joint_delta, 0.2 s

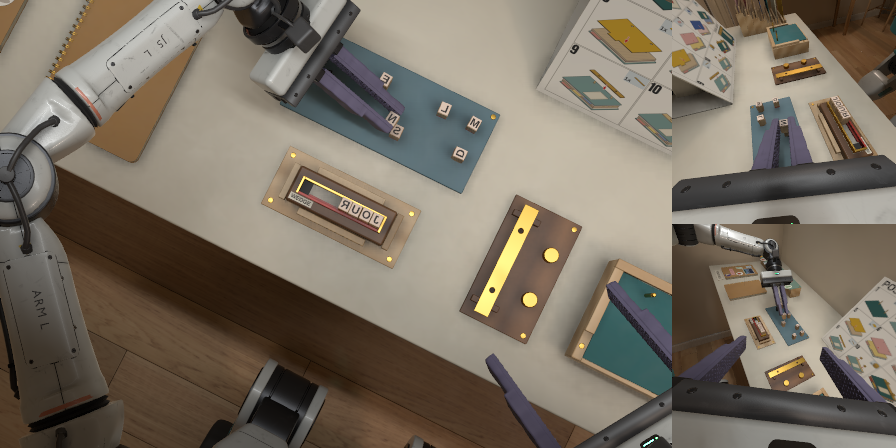R joints 62 49 -25 136 -90 82 20, 391 -78 252, 42 69 -59, 85 -52 -1, 128. L joints 93 48 -104 67 -31 73 -90, 540 180 75, -8 -78 -62, -99 10 0, 14. Torso joints 235. Base. Camera 306 126 1303, 8 4 -100, 46 -89 0

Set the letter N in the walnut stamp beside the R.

R503499499499500502502500 L540612461669487424548497 T499 B500500500
